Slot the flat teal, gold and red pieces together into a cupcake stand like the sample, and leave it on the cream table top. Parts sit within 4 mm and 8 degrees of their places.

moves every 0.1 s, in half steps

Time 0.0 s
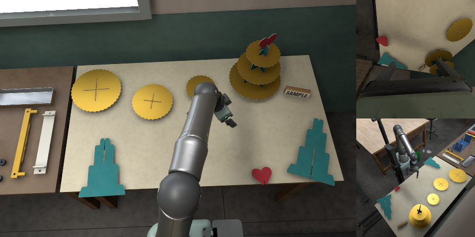C564 R539753378537591519454500589110e497669284

hold
R500504500
R500512500e500510500
R500522500e500524500
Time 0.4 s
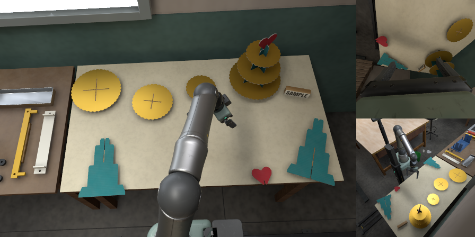C564 R539755378537591519454500589110e497670284

R500530500e500534498
R500538500e500538500
R500548500e500540502
R500552500e500542504
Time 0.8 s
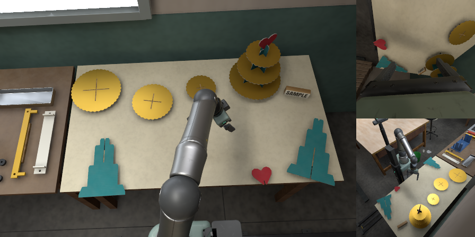C564 R539765378537591519454500589110e498678285

R500544500e500542500
R500540500e500542500
R500542500e500540500
R500540500e500540500
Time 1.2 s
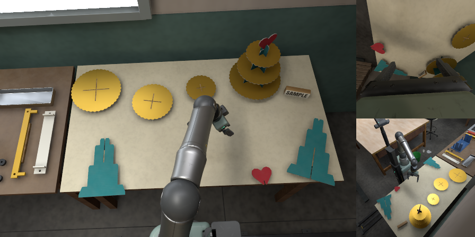C564 R539774378537591519454500589110e498688285

R500538500e500540500
R500536500e500540498
R500538500e500540500
R500540500e500540500
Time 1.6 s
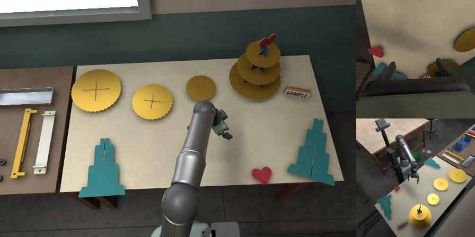C564 R539783378537591519454500589110e498697285

R500542500e500540500
R500542500e500540500
R500540500e500540500
R500536500e500540500
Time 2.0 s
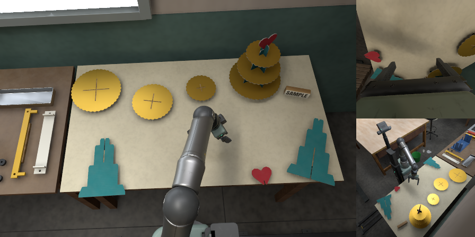C564 R539793378537591519454500589110e498706285

R500536500e500540500
R500540500e500540500
R500542500e500540500
R500538500e500540500
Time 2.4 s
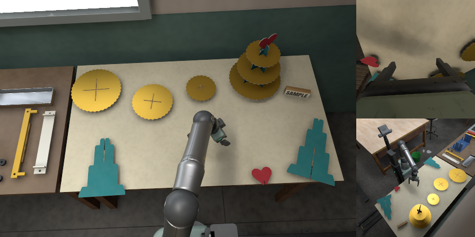C564 R539802378537591519454500589110e498715285

R500530500e500540498
R500522500e498532496
R500512500e498516498
hold
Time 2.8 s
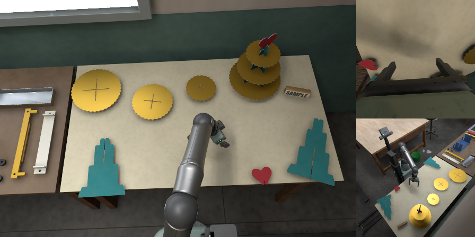C564 R539805378537591519454500589110e497721284

hold
hold
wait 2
B496500500
B485500500
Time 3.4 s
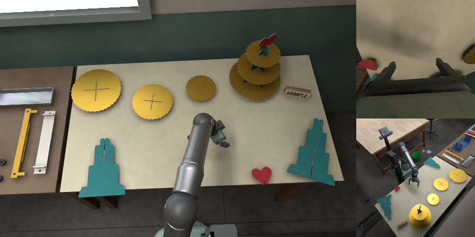C564 R539805378537591519454500589110e498721284

B471500500
B458500500
B449500500
B443501501
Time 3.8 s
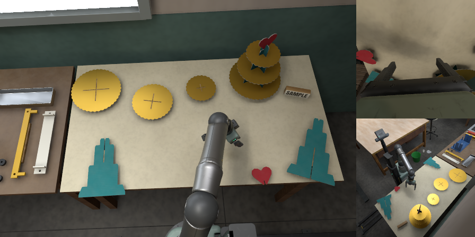C564 R553805379537591519454500589110e515721285

B441501501
B444500500
B451500500
B461500500
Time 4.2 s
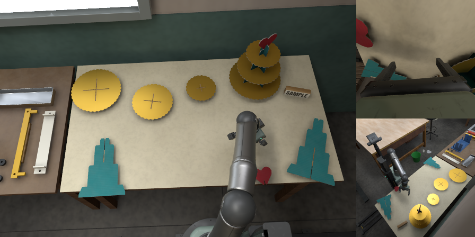C564 R581806380537591519454500589110e540721286

B474500500
B488500500
hold
hold
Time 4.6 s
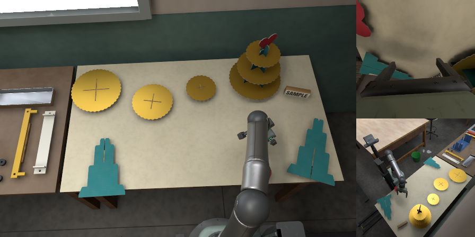C564 R589806380537591519454500589110e547721286

hold
hold
hold
R477498493495508505500
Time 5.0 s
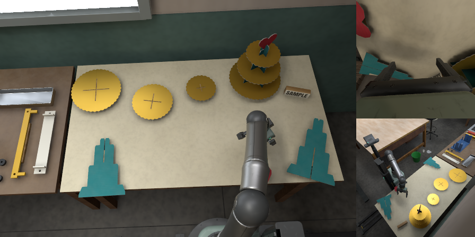C564 R588805380536591518455500589110e547721286

R452496486489516511494
R427496482484524516500
R411496476478530521495
R396496472475536523500
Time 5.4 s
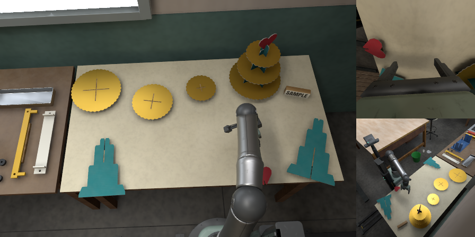C564 R570804375525597499473508596099e545722289

R388496469473538525495
R382498470473538527500
R382498470473540527495
R380500470471540528500e504512530
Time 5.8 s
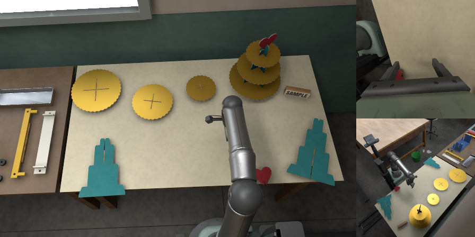C564 R544804368502597475499525597089e544724295

R380502472471540528495
R382502474473540527500
R378502474473540527495
R378502474473540527500
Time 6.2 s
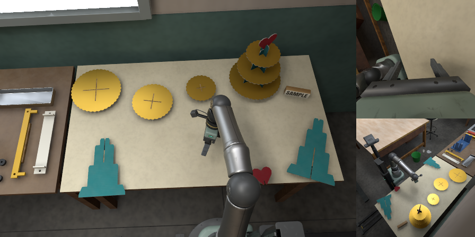C564 R518804362473587459520547586079e543726300

R378504474473540527497
R380506476473540527500
R381508478471542530500
R381508480471542530500e501504510
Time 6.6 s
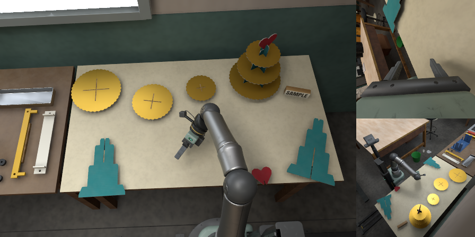C564 R494805357447572454531566568076e541727302

R381508480473540527500e499504508
R381510482473540527500e495502509
R381512484473542527497
R383514484473542527500
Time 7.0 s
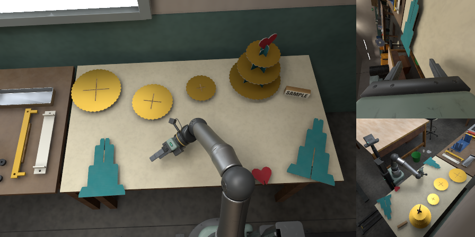C564 R464808352419546463531587539073e540728305

R385516483475542525500
R392518487475540525500
R398518488477538525500
R412518492480532520500
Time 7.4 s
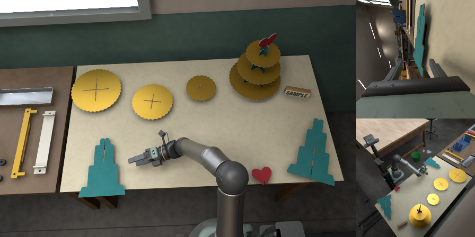C564 R441811348405524481522597513073e536731310

R429518492482528516500e488522534
R445516494485522512500e491520529
R459512495491516507500
R480508498495510505500
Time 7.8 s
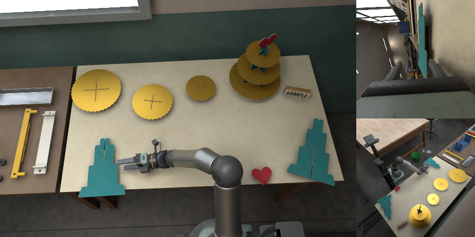C564 R430814347401515493515599501073e533735316

R496504500
R500502500
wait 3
R500498500
R498498500
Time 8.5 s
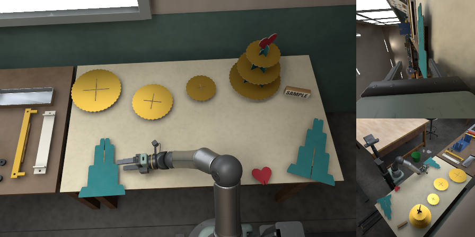C564 R429814347401514494514599500073e533735317

hold
hold
hold
R484508498
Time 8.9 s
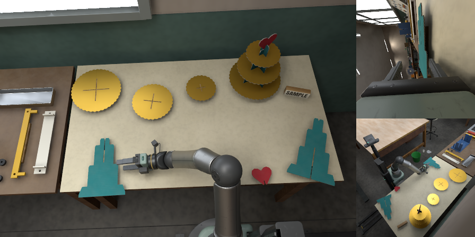C564 R429814347401514494514599501073e533735317

R469514496
R461512496
R461504496
R461500496502500500500
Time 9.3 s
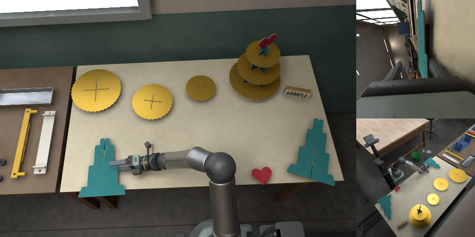C564 R421816346401514494514599501073e529738320

R466500498
R480502498
hold
hold
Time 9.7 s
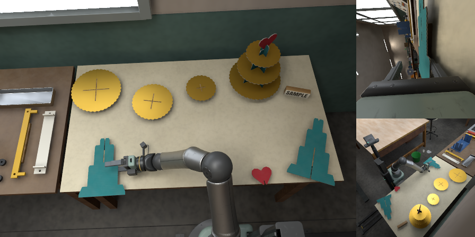C564 R416816346401514494514599501073e526739321

R502500502500500500460
R500500500500500500460
R500500500500500500460
R500500500500500500467
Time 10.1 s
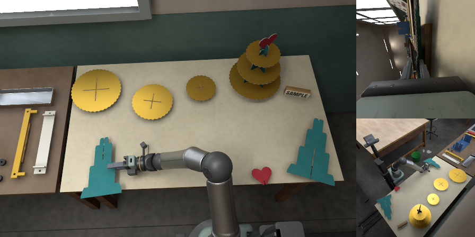C564 R417816346401514494514599501019e526739321

hold
hold
R500496500
R500484500
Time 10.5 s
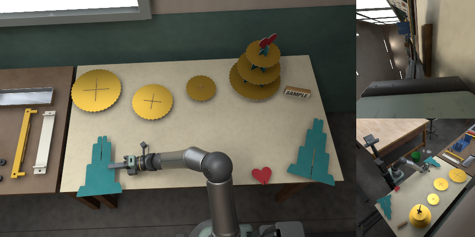C564 R417816346401514494514599501002e526739321

R500470500
R500460500e511480477
R500456500e513480472
R500460500e509482475
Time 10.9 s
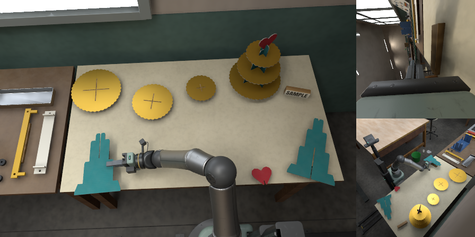C564 R417808346401514494514599501002e528735316

R500468498
R500484502
R500496500
hold
hold
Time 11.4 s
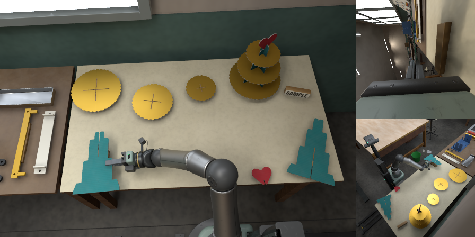C564 R417804346401514494514599501002e529733313

R494494503507502495500
R489486505517504488500
R483478508524506481500
R480474514529508476500
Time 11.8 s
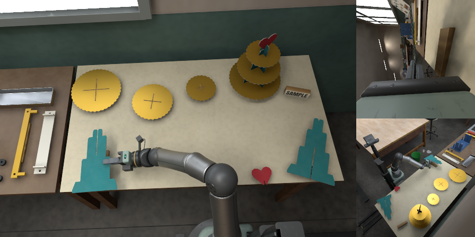C564 R414801347403523499522597512002e528729307

R476472519535512472500
R477468525539514469500
R477464531539518471500
R482462536537522473500
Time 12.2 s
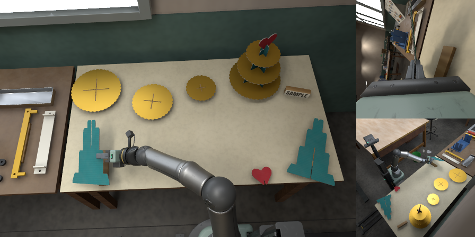C564 R410795352409539515542585532002e525725295

R486458538537526473500
R491456539537528475500
R494456537536530478500e488496483
R498456532534532480500
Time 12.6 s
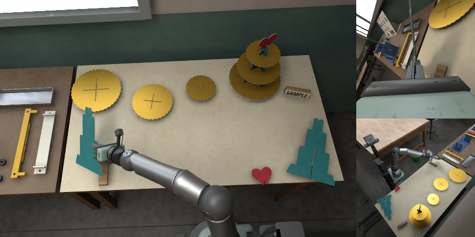C564 R407785361426548548567560543002e522723290

R503456528536534480500
R508464519534534480500
R515474508534534480500
R520482500534534482500
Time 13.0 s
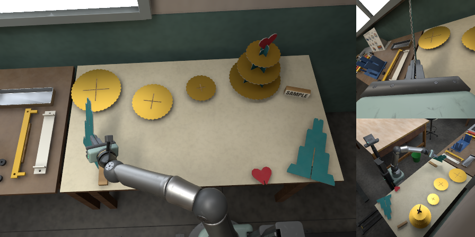C564 R409776365449540576585538536002e517723288

R523490489534534482500
R524498479534534480500
R522510465536534480500
R521520455538530479500
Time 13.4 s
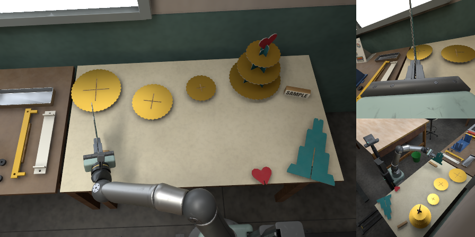C564 R414775361476522594596517520002e509726288

R516538446536526478500
R513554442532522478500
R505566459520514486500e436538522
R500566480511508493500
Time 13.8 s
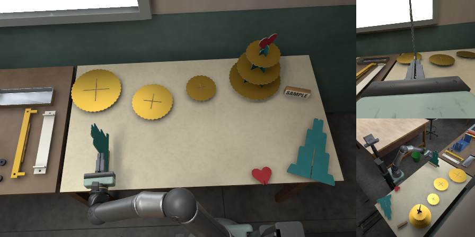C564 R416786349493502600600500507002e495733291

R497560492
R496548496
R496536500
R494528501
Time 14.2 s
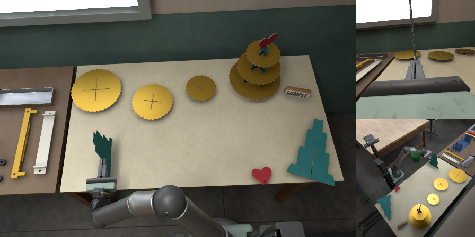C564 R415797348494500600600499506002e488738294

R496516500
R496506500
R494500501
R494500501
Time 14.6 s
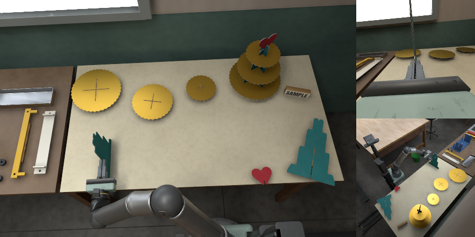C564 R414799349494500600600499506002e486739295

R494500499
R494500499
R496502500
R496504500
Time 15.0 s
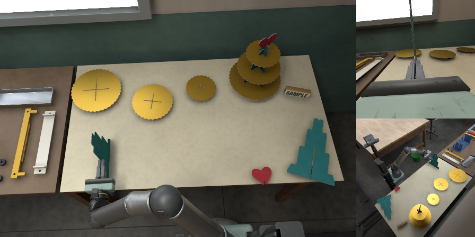C564 R413799348495500600600498505002e485740295

R496504498
R498504498
hold
hold
R500502500500500500514
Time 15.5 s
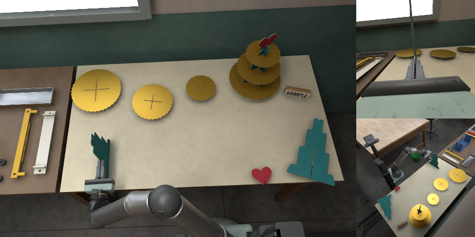C564 R412799348494500600600499506002e484740295

hold
hold
hold
hold
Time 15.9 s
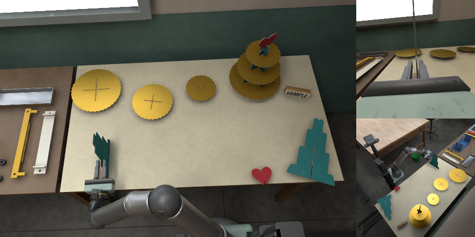C564 R412800348494500600600499506016e484741295

hold
R500500500500500500484
hold
hold
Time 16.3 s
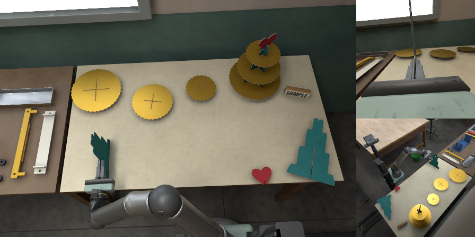C564 R412800348494500600600499506002e484741295

hold
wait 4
R498498500500500498500
R496496500
R496498500
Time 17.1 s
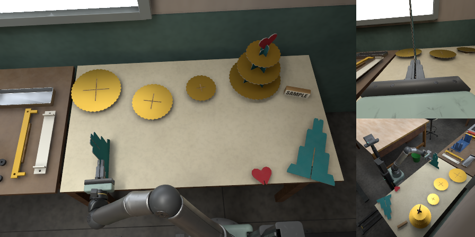C564 R412799348494501600600498506002e484741295

hold
R498502500
R498502498
R498502498
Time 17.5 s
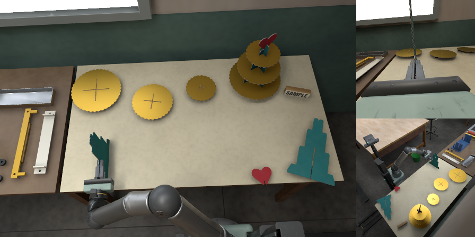C564 R412800348494501600600498506002e484741295

hold
hold
R500500502500500500514
hold
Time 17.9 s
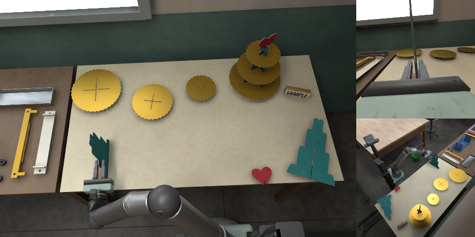C564 R411800348494500600600498506016e484741295

hold
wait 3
R500500484
R502500468
R503500457e497498492
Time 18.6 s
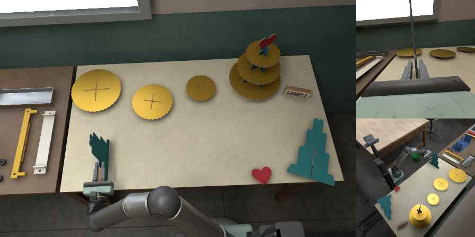C564 R412800345494500600600498506016e483741293

R503500457
R502500462
R500500470
R500502484
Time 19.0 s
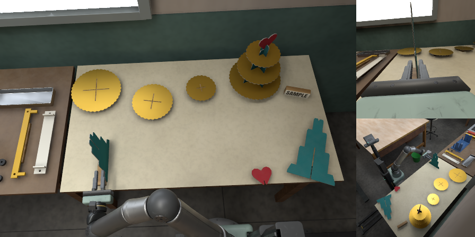C564 R412800337494500600600498506016e483740291

hold
R500500500
hold
R504498500500500500503
R522494497496504496500
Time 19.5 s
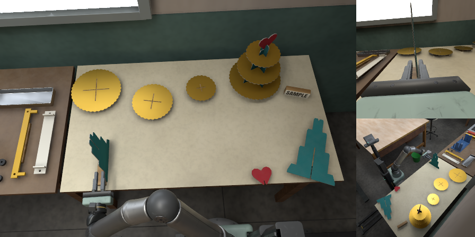C564 R412800336494500600600498506019e483740291

R544486495491508495503
R566478492489512493500
R583474490485514490506
R600470490480518488500
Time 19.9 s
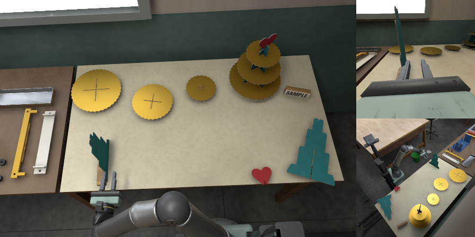C564 R426795334503509600600492498028e493732287

R612470491478520486505e589452465
R616472492478522484500
R618476496478522484506
R618480496478522486500
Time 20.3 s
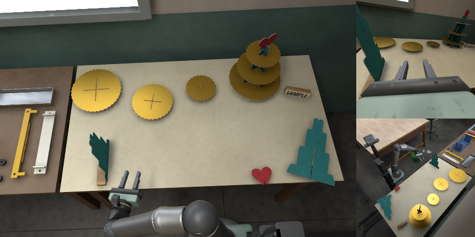C564 R449790333518522596597481487039e513722277

R621482498478524486506
R621484500476524485500
R621486502476524485506
R621488504476524485500
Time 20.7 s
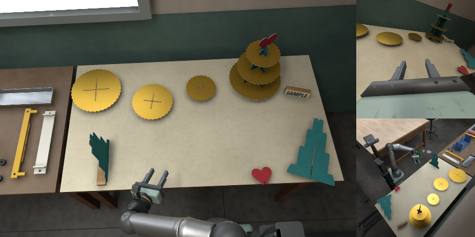C564 R479786333539536585590465474051e531718262

R622492506476522485506
R622496506478522484500
R620498508478524484506e531506454
R618500512476524485500
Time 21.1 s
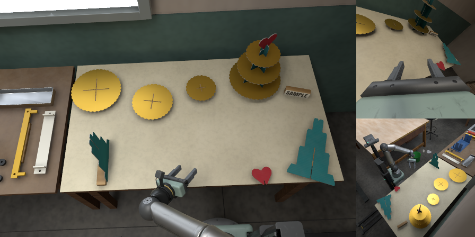C564 R506785334557544569580450467063e541719250

R618502512476524485506
R618506514478522484500
R617510516478522484504
R615512519478524484500
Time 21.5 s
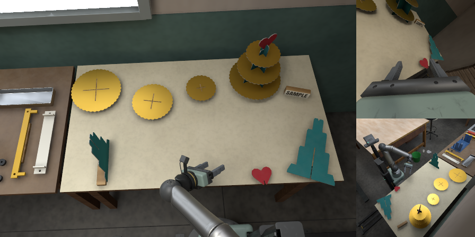C564 R533786338573548550567435465073e543719247

R613514521478522484500
R613518523476522485500
R612520525478522484500
R610522529478522482500
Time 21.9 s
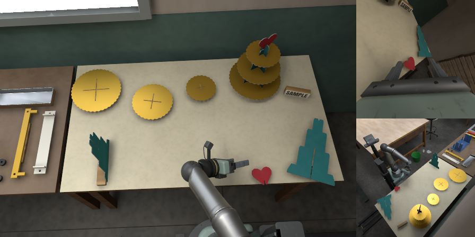C564 R558790343585546527553422467073e540718255

R608524530478522482500
R607528534478520484500
R605530534480520484500
R603532536480520484500
